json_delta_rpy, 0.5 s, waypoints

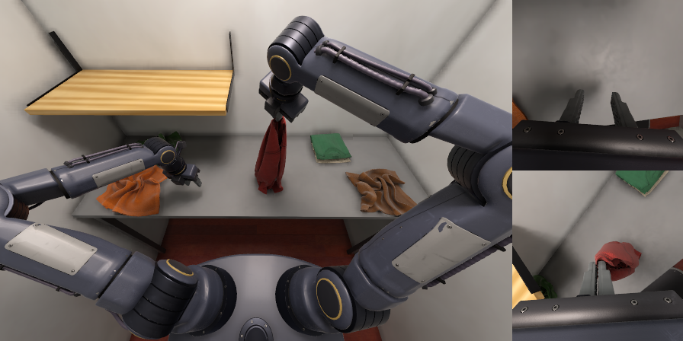R 476 -61 1177, 50 0 -86, -61 -71 -35, 3. L 435 256 888, 16 -12 -98, -18 -98 9, 41. Base. Head 0 52. Camera 47 1 1469, 61 0 -79, 0 -100 0

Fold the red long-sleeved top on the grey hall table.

{"right": {"position": {"x": 5.9, "y": -3.4, "z": 1.6}, "rotation": {"roll": -10.3, "pitch": 1.1, "yaw": 17.3}, "grip": 0.00}, "left": {"position": {"x": 0.2, "y": 0.1, "z": 0.0}}, "base": {"forward": 0.0, "left": -0.1, "turn_left": 0.0}, "head": {"pan": 0.2, "tilt": -0.1}}
